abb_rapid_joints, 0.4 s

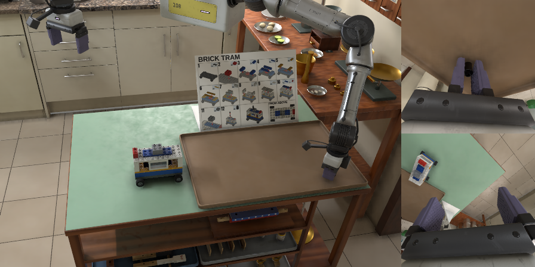R joints 99 28 -88 82 97 -97 54, 593 -140 437, 0 0 -100, 0 -100 0, 94. L joints 40 85 -93 80 97 -37 -103, 274 663 25, 0 0 -100, -100 8 0, 15. Torso joints 469. Base. Camera 1385 711 958, -71 -36 -61, -47 88 4
T_ROB_R: MoveAbsJ [99.3,28.1,-88.0,81.9,97.2,-97.5,54.4], vmax, fine, tool0;
T_ROB_R: g_MoveTo 94.0;
T_ROB_L: MoveAbsJ [39.9,84.6,-93.2,79.8,96.8,-36.9,-102.8], vmax, fine, tool0;
T_ROB_L: g_MoveTo 15.3;
Set_torso [469.4];
Set_base [0.0,0.0,0.0];

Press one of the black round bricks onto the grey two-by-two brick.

T_ROB_L: MoveAbsJ [40.5,85.7,-92.7,81.4,95.7,-37.9,-101.7], vmax, fine, tool0;
T_ROB_L: g_MoveTo 0.3;
